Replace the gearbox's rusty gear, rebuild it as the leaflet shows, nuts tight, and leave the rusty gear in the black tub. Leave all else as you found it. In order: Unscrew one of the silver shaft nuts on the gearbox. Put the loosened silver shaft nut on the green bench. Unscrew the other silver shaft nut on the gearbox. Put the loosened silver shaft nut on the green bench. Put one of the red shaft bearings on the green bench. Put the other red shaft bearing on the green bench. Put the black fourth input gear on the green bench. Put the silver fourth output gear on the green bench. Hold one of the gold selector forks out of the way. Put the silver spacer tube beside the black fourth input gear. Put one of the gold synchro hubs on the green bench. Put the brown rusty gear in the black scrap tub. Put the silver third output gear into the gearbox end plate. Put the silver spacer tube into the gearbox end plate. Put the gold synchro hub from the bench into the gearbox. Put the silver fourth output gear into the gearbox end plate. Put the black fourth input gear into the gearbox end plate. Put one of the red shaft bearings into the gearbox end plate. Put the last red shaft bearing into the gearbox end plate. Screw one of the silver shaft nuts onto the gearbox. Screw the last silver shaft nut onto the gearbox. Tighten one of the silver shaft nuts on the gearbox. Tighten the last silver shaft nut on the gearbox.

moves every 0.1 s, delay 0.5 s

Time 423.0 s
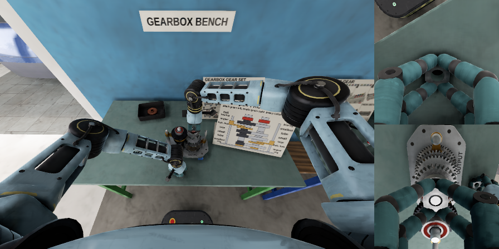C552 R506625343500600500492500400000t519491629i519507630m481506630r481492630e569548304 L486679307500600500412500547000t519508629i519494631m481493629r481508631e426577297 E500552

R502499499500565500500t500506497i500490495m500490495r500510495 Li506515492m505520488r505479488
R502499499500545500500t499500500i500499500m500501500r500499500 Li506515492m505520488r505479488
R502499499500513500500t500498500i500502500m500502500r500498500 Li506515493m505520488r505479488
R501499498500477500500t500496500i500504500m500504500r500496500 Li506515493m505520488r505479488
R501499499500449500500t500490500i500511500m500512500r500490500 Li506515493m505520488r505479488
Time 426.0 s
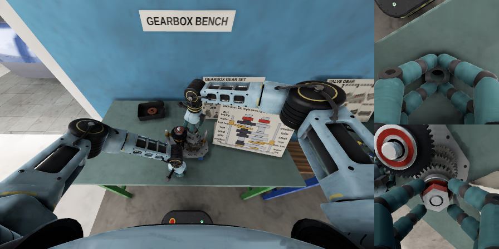C552 R506624343500600500561500579025t519479631i519521631m481522631r481479631e569551304 L486679307500600500412500547000t519508629i519494631m481493629r481508631e426577297 E500552

R500500499i500496500m500496500r500505500 Li506515492m505520488r506479488
Rt500504500i500496500r500505500 Li506515492m505520488r506479488
Rt500504500i500496500m500496500r500505500 Li506515493m505520488r506479488
Ri500496500m500496500r500505500 Li506515493m505520488r506479488
Rt500504500i500496500r500505500 Li506515493m505520488r506479488
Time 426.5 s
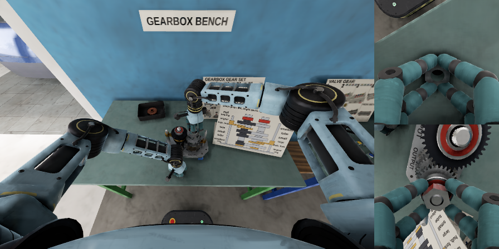C552 R507624343500600500461500592018t519483631i519517631m481518631r481483631e570552303 L486679307500600500412500547000t519508629i519494631m481493629r481508631e426577297 E500552

R500499499500512500500t500499500i500495500m500496500r500506499 Li506515492m505520488r506479488
R500499499500534500500t500498500i500495500m500496500r500506499 Li506515492m505520488r506479488
R500499499500554500500i500494500m500501500r500506499e498497501 Li506515492m505520488r506479488
R500500499500568500500i500494499 Li506515492m505520488r506479488
R500500499500573500500t500501500i500497499m500498500r500503499 Li506515493m505520488r506479488
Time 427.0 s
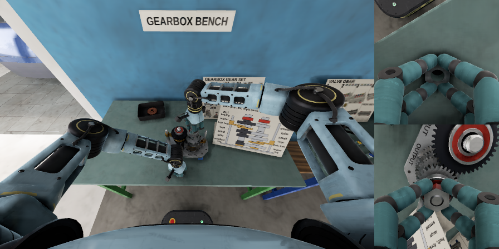C552 R507625343500600500449500586009t519488631i519513631m481513631r481489631e570552304 L486679307500600500412500547000t519508629i519494631m481493629r481508631e426577297 E500552

R500500499500575500500t500506498i500489495m500489496r500512495 Li506515493m505520488r506479488
R500500499500576500500t500512495i500481490m500481491r500520489 Li506515492m505520488r506479488
R500500499500576500500t500514494i500477487m500478489r500525486 Li506515492m505520488r506479488
R500499498501576500500r500524486e499497500 Li506515492m505520488r506479488
R500499499501576500500i500478488 Li506515492m505520488r506479488
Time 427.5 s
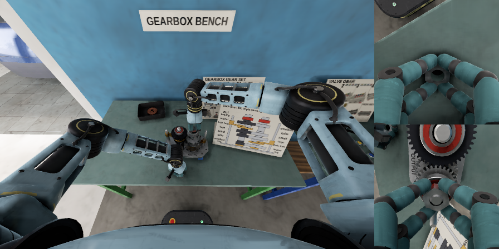C552 R506624343500600500501500600007t519486631i519510632m481513631r481491632e570552304 L486679307500600500412500547000t519508629i519494631m481493629r481508631e426577297 E500552

R500499499501576500500 Li506515492m505520488r506479488
R500499499500577500500 Li506515492m505520488r506479488
R500499499500577500500 Li506515492m505520488r506479488
R500499499500576500500e498496500 Li506515492m505520488r506479488
R500499499500576500500 Li506515492m505520488r506479488
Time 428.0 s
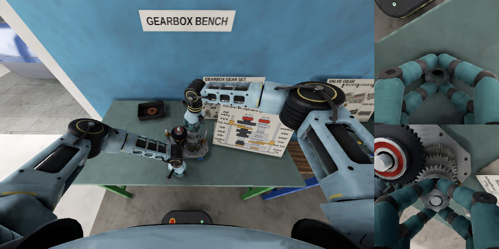C552 R506625343500600500584500553001t519490630i519508631m481508630r481493631e569551304 L486679307500600500412500547000t519508629i519494631m481493629r481508631e426577297 E500552

R500499499500576500500 Li506515492m505520488r506479488
R500499499500576500500 Li506515492m505520488r506479488
R500499499500576499500 Li506515492m505520488r506479488
R500499500500576499500 Li506515492m505520488r506479488
R500499500500576499500e496496500 Li506515492m505520488r506479488
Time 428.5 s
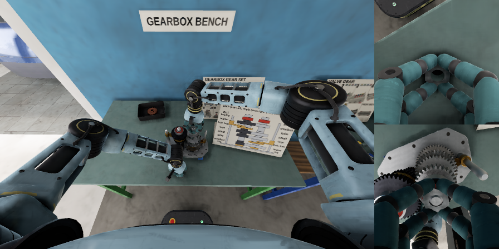C552 R507625343500600500590500457001t519491629i519508631m481508630r481493631e569550304 L486679307500600500412500547000t519508629i519494631m481493629r481508631e426577297 E500552

R501499499500577500500 Li506515492m505520488r506479488
R501499499500577500500 Li506515492m505520488r506479488
R501499499500576500500 Li506515492m505520488r506479488
R501499499500576500500 Li506515492m505520488r506479488
R501499499500576500500e495495501 Li506515492m505520488r506479488
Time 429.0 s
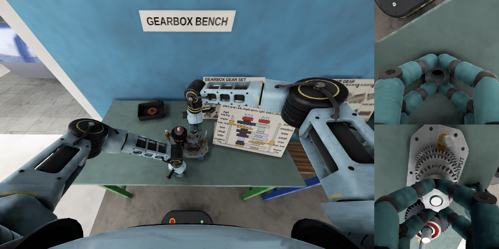C552 R506625343500600500512500401001t519491629i519508631m481508630r481493631e569549304 L486679307500600500412500547000t519508629i519494631m481493629r481508631e426577297 E500552

R501499499500576500500 Li506515492m505520488r506479488
R501499499500565500500t499505498i500489495m500490496r500512495 Li506515492m505520488r506479488
R501499499500545500500t499500500i500501500m500501500r500499500 Li506515492m505520488r506479488
R501499499500513500500t500498500i500502500m500502500r500498500 Li506515492m505520488r506479488
R501499499500477500500t500496500i500504500m500504500r500496500 Li506515492m505520488r506479488
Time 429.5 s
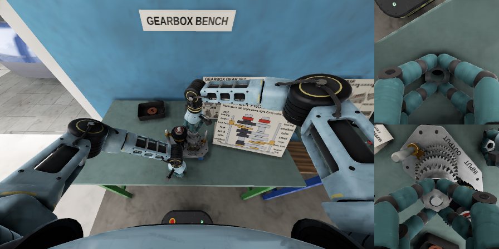C552 R506625343500600500422500437001t519491629i519508631m481508630r481493631e569547304 L486679307500600500412500547000t519508629i519494631m481493629r481508631e426577297 E500552

R501499499500450500500t500489500i500511499m500510500r500486499 Li506515492m505520488r506479488
R500499498500433500500t499487501i500512499m500512500r500485499 Li506515492m505520488r507479488
R500500498500427500500t499491501i500512499m500511500r500487499 Li506515492m505520488r507479488
R500500498500424500500t499498501i500505500m500505500r500495500 Li506515492m505520488r507478488
R500500499500424500500i500501500m500501500r500501500 Li506515493m505520489r507478488
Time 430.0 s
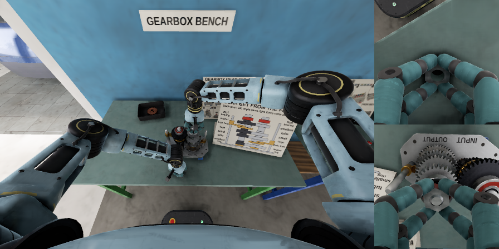C552 R506625343500600500400500497004t519490630i519510631m481510631r481492632e568545304 L486679307500600500412500547000t519508629i519494630m481493629r481508631e426577297 E500552

R500499499500424500500i500498500r500502500 Li506515493m505520489r507478488
R500499499500424500500e499502500 Li506515492m505520488r507479487
R500499499501424500500 Li506515492m505520488r507479488
R500499499501423500500 Li506515492m505520488r507479488
R500500499501423500500 Li506515492m505520488r507479488
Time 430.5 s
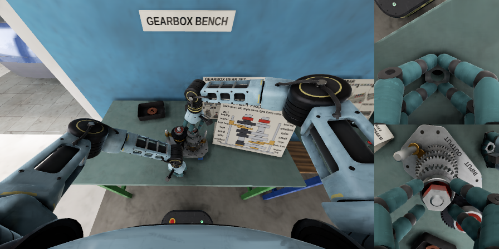C552 R506625343500600500439500421029t518478631i519523631m481522631r481477631e569547304 L486679307500600500412500547000t519508629i519494630m481493629r481508631e426577297 E500552

R500500499500423500500 Li506515492m505520488r507479488
R501500498500424500500 Li506515492m505520488r507479488
R501500498500424500500 Li506515492m505520488r507479488
R500499498500424500500 Li506515492m505520488r507479488
R500499499500424500500 Li506515492m505520488r507479488
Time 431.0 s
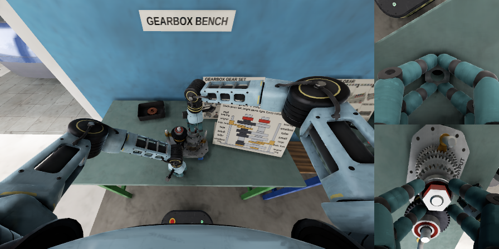C552 R506625343500600500525500403026t518479631i519521631m481522631r481478631e569548304 L486679307500600500412500547000t519508629i519494631m481493629r481508631e426577297 E500552

R500499499500424500500 Li506515492m505520488r507479488
R500500499500423500500 Li506515492m505520488r507479488
R500500499500423500500e501501500 Li506515492m505520488r507479488
R501500499500423501500 Li506515492m505520488r507479488
R501499499500424501500 Li506515492m505520488r507479488
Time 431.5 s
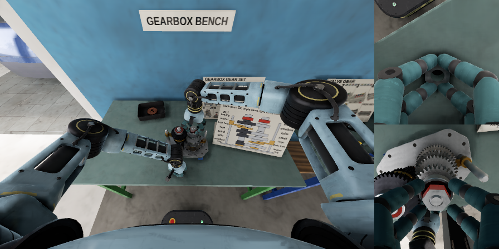C552 R506625343500600500598500480026t518479631i519521631m481522631r481478631e569550304 L486679307500600500412500547000t519508629i519494630m481493629r481508631e426577297 E500552

R501499499500424500500 Li506515492m505520488r507479488
R500499499500424500500 Li506515492m505520488r507479488
R500499499500424500500t500505500i500496500m500496500r500504500 Li506515492m505520488r507479488
R500500499500423500500 Li506515492m505520488r507479488
R500500499500435500500t500505500r500504500 Li506515492m505520488r507479488
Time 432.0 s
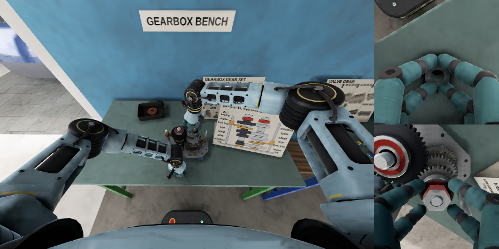C552 R506625343500600500569500573026t518479631i519521631m481522631r481478631e569551304 L486679307500600500412500547000t519508629i519494630m481493629r481508631e426577297 E500552

R500500498500457500500t500505500i500496500m500496500r500504500 Li506515492m505520488r507479488
Rt500505500i500496500r500504500 Li506515492m505520488r507479488
Rt500505500m500496500r500504500 Li506515492m505520488r507479488
R500499499t500505500i500496500m500496500r500504500 Li506515492m505520488r507479488
Rt501500500i500496500r500504500 Li506515492m505520488r507479488
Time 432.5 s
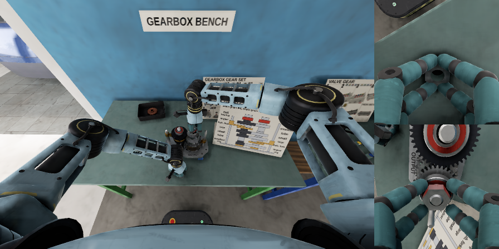C552 R507625343500600500475500597019t518483631i519519631m481519631r481481631e570552303 L486679307500600500412500547000t519508629i519494630m481493629r481508631e426577297 E500552

Ri500496500m500496500r500504500 Li506515492m505520488r507479488
Ri500496500r500505500 Li506515492m505520488r507479488
Ri500495500m500496501r500505500 Li506515492m505520488r507479488
Ri500495500m500501500r500506500 Li506515492m505520488r507479488
Ri500494500r500506500 Li506515492m505520488r507479488
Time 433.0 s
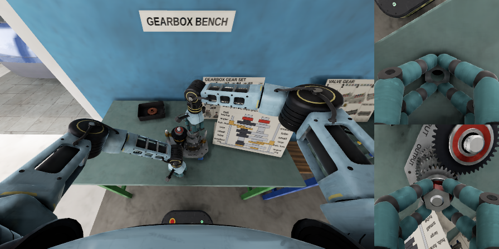C552 R506625343500600500450500586009t518489631i519514631m481514631r481486631e570553304 L486679307500600500412500547000t519508629i519494630m481493629r481508631e426577297 E500552

R500499499i500493499r500507499 Li506515492m505520488r507479488
Rt499501500i500496499m500498500r500504499 Li506515492m505520488r507479488
Rt499507497i500488494m500489496r500512494 Li506515492m505520488r507479488
Rt499512495i500480490m500481492r500520489 Li506515492m505520488r507479488
Rt500515493i500475486m500478489r500526485 Li506515492m505520488r507479488
Rr500524487 Li506515492m505520488r507479488
R500499499500503500500t500516492i500475485m500478488r500526485 Li506515492m505520488r507479488
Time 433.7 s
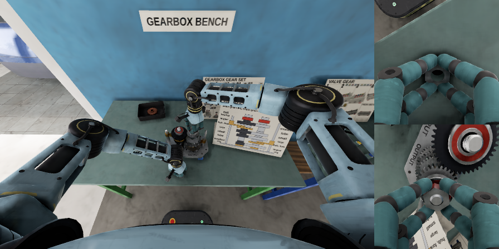C552 R506625343500600500450500587007t519487631i519511633m481513631r481490633e570553304 L486679307500600500412500547000t519508629i519494630m481493629r481508631e426577297 E500552

R500499499500522500500t499517491i500472482m500474485r500529482 Li506515492m505520488r507479488
R500499499500544500500t499517491i500471481m500474484r500529481e499497500 Li506515492m505520488r507479488
R500499499500563500500t499517491r500530481 Li506515492m505520488r507479488
R500499499501572500500r500529481 Li506515492m505520488r507479488
R500499499501575500500 Li506515492m505520488r507479488
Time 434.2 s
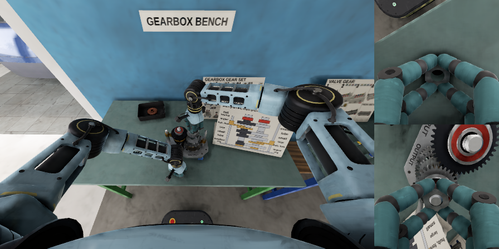C552 R506625343500600500450500587000t519491630i519508631m481508630r481493631e570553303 L486679307500600500412500547000t519508629i519494630m481493629r481508631e426577297 E500552

R500499499501576500500 Li506515492m505520488r507479488
R500499499500577500500 Li506515492m505520488r507479488
R500499499500577500500 Li506515492m505520488r507479488
R500499499500577500500e498497501 Li506515492m505520488r507479488
R500499499501576500500 Li506515492m505520488r507479488
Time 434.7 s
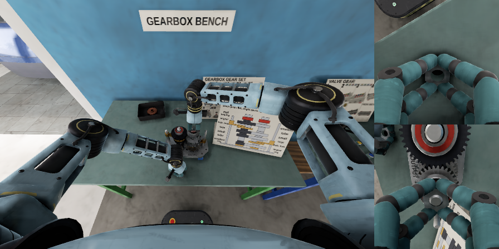C552 R506625343500600500501500600000t520492629i519507631m481507630r481494631e569552304 L486679307500600500412500547000t519508629i519494630m481493629r481508631e426577297 E500552

R500500499501576500500m500474483 Li506515492m505520488r507479488
R500500499501577500500 Li506515492m505520488r507479488
R500500500500577500500 Li506515492m505520488r507479488
R500500500500577500500e497497500 Li506515492m505520488r507479488
R500500500500577500500 Li506515492m505520488r507479488
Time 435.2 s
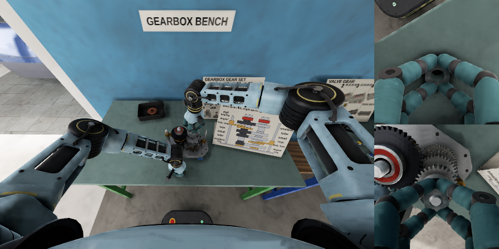C552 R507625343500600499590500543000t520492629i519507631m481507630r481494631e569552304 L486679307500600500412500547000t519508629i519494630m481493629r481508631e426577297 E500552

R500500500500577500500 Li506515492m505520488r507479488
R500500500500577500500 Li506515492m505520488r507479488
R500500500500577500500 Li506515492m505520488r507479488
R500500500500577499500 Li506515492m505520488r507479488
R501500500500575499500e497496500 Li506515492m505520488r507479488
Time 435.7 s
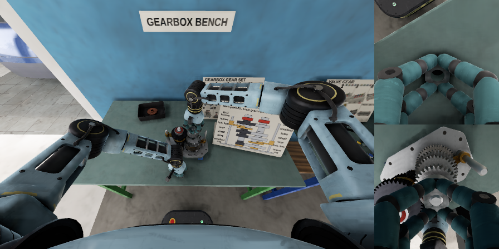C552 R506626343500600500585500447000t520492629i519507631m481507630r481494631e569551304 L486679307500600500412500547000t519508629i519494630m481493629r481508631e426577297 E500552

R501501500500565500500 Li506515492m505520488r507479488
R501501500500553500500 Li506515492m505520488r507479488
R501501500500544500500 Li506515492m505520488r507479488
R501502500500539500500t498517491i501472482m501473482r501527482 Li506515492m505520488r507479488
R501502500500537500500 Li506515492m505520488r507479488
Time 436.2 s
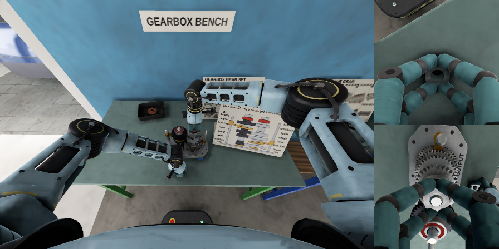C552 R506625343500600500499500400000t520492629i519507630m481507630r481494631e569549304 L486679307500600500412500547000t519508629i519494630m481493629r481508631e426577297 E500552

R501502499500535500500 Li506515492m505520488r507479488
R501502499500526500500i501473483m501472482r501526483 Li506515492m505520488r507479488
Li506515492m505520488r507479488
Ri501474483m501471481r501525484 Li506515492m505520488r507479488
Ri501475484m501471481r501524484 Li506515492m505520488r507479488
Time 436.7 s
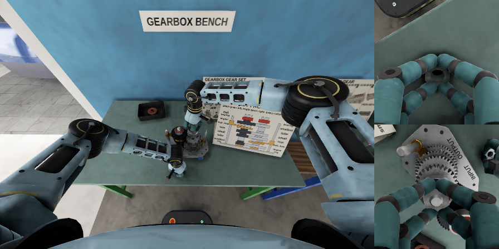C552 R506625343500600500437500422000t520492629i519506630m481508630r481495630e568548304 L486679307500600500412500547000t519508629i519494630m481493629r481508631e426577297 E500552

R501502500500503499500 Li506515492m505520488r507479488
Li506515492m505520488r507479488
Ri501475485m501471481r501524485 Li506515492m505520488r507479488
Ri501476485m501471481r501524485 Li506515492m505520488r507479488
Rt499514493i501481489m501477486r501518489 Li506515492m505520488r507479488
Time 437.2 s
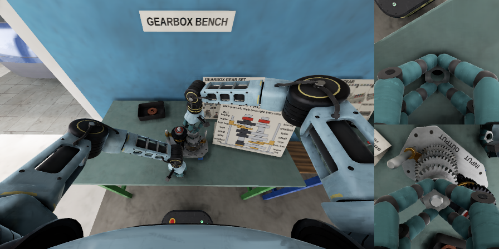C552 R506625343499600500419500441000t519490630i519505630m481509630r481496630e569548304 L486679307500600500412500547000t519508629i519494630m481493629r481508631e426577297 E500552

R501500500t500505498i500493497m500492496r500506497 Li506515492m505520488r507479488
R501497499t500499500i500501500m500501500r500499500 Li506515492m505520488r507479488
R501494499t500497500i500503500m500503500r500496500 Li506515492m505520488r507479488
R500490499t500495500i500505500m500504500r500494500 Li506515492m505520488r507479488
R500482499t500488500i500516500m500510500r500482500 Li506515492m505520488r507479488
R500475499t499488501i500519500m500512500r500479500 Li506515492m505520488r507479488
R500476499t499494501i500519500m500508501r500477501 Li506515492m505520488r507479488
Ri500510500m500503500r500490500 Li506515492m505520488r507479488
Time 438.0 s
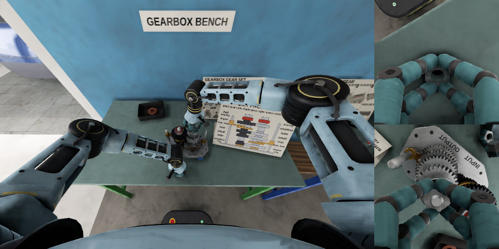C552 R506625343500600500419500441000t519489630i519506630m481511630r481496630e568548304 L486679307500600500412500547000t519508629i519494630m481493629r481508631e426577297 E500552

Rt500502500i500501500r500500501 Li506515492m505520488r507479488
Ri500496500m500499500 Li506515492m505520488r507479488
Rr500504500 Li506515492m505520488r507479488
Rr500503500 Li506515492m505520488r507479488
R502499497 L500497499i506515492m505520488r507479488
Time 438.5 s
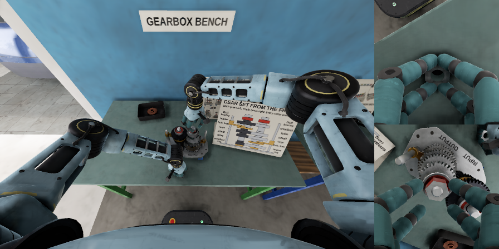C552 R506619343500600500418500443030t518477631i519524631m481522631r481476630e569545303 L486679307500600500412500547000t519508629i519494630m481493629r481508631e426577297 E500552

R512497492 L500485499i506515492m505520488r507479488
R524494486e525490493 L500470499i506515492m505520488r507479488e493481506
R539490478 L500453502500498500500i506515492m505520488r507479488e487471507
R550487472 L501441505500496500500i506516492m505520488r507479488e486466507
R557485468 L502434511500492500500i506516492m505520488r507479488e484464505
R560485467499500500500 L502432517500490501500i506516492m505520489r507479488e487464504
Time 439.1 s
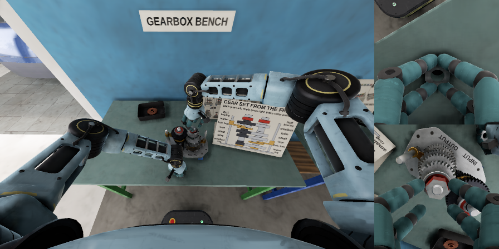C552 R507619343500600500418500443026t518479631i519521630m481522631r481479631e569544303 L486679307500600500412500547000t519508629i519494630m481493629r481508631e426577297 E500552

R561486466 L502432522500487501500i506516492m505519489r507479488e489464503
R561486466 L502432524499486501500i506516492m505519489r507479488
R561485466 L501432525499485500500i506516492m505519489r507479488
R561485466 L501432525499485500500i506516492m505519489r507479488
R560485466 L502434529500485500500i506516492m505519489r507479489
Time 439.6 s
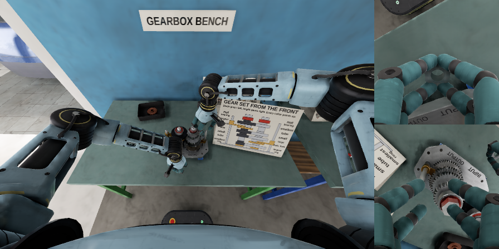C552 R520615336500600501418500443026t519479631i519521630m481522631r481479631e584539298 L486662309501600500410500544000t519508629i519494630m481494629r481508631e422567299 E500552

R558486466 L502439535500484500500i506516492m505519489r507479489
R551488470 L503451546500483500500i506516492m505519489r507479489
R542490476 L504465554500483500500i506516492m505519489r507479489
R527494484 L504480554500485500500i506516492m505519489r507479489
L503492546500488500500i506516492m505519489r507479489
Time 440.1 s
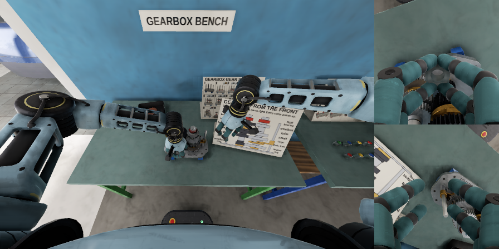C552 R543609324499600501418500443026t519479631i519521630m481522631r481479631e606537283 L487637318500600500404500527000t519508629i519494631m481494629r481508631e417554300 E500552

L501498531i506516492m505519489r507479489
Li506516492m505519489r507479489
Li506516492m505519489r507479489
Li506516492m505519489r507479489
Li506516492m505519489r507479489
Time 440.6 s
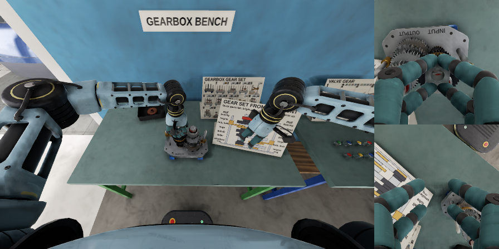C552 R561605315499600501418500443026t519479631i519521630m481522631r481479631e620542264 L488620333500600500400500508000t519508629i519494631m481494629r481508631e421548301 E500552

Li506516492m505519489r507479489
Li506516492m505519489r507479489
Li506516492m505519489r507479489
L498500499i506516492m505519489r507479489
R498499499 L497500499i506516492m505519489r507479489
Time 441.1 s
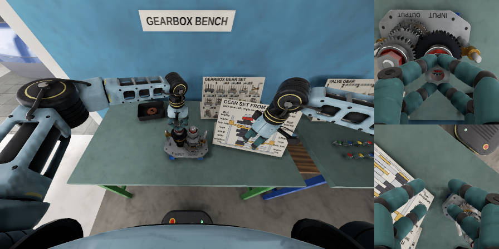C552 R564605313500600500418500443026t519479631i519521630m481522631r481479631e621542263 L489619343500600499400500500000t519508629i519494631m481494629r481508631e425549302 E500552

Li506516491m505519489r507479488
Li506516491m505519489r507479488
Li506516491m505519489r507479488
R499499499 Li506516492m505519489r507479489
Li506516492m505519489r507479489
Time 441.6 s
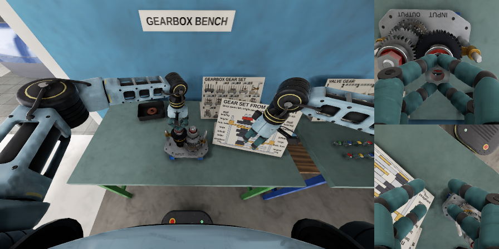C552 R564605313500600500418500443026t519479631i519521630m481522631r481479631e621542263 L488619343500600500400500500000t519508629i519494631m481494629r481508631e425549302 E500552

Li506516492m505519489r507479488
R499499499 L499501499i506516491m505519489r507479488
L499505499i506516491m505519489r507479488
L499509499i506516491m505519489r507479488
L499511499i506516491m505519489r507479488
L500511499i506516491m505519489r507479488
L500510498i506516491m505519489r507479488
L499509499i506516492m505519489r507479488
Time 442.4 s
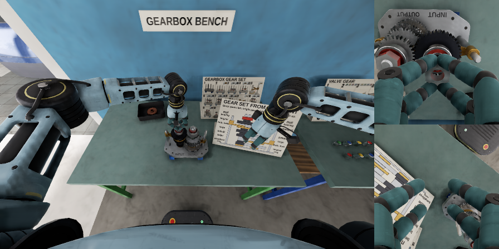C552 R564605314500600500418500443026t519479631i519521630m481522631r481479631e620542263 L488619343500600500400500500000t519508629i519494631m481494629r481508631e425549302 E500552

Li506516492m505519489r507479489
Li506516492m505519489r507479488
Li506516492m505519490r507479489
Li506516492m505519490r507479489
Li506516492m505519490r507479489
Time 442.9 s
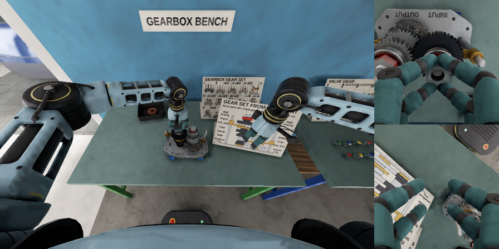C552 R564605314500600500418500443026t519479631i519521630m481522631r481479631e620542263 L488623343500600500400500500000t519508629i519494630m481494629r481508631e425551302 E500552

Li506516492m505519489r507479488
L499501499500512500500t497490495i506517491m505520488r507478487
L499502499500533500500i506517491m506520488r507478487
L499502499500554500500i506518491m506520488r507478487
L499502499501567500500i506518491m506520488r507478487
L499501499501574500500i506518491m506520488r507478487
L499502499501576500500i506518491m506520488r507478487
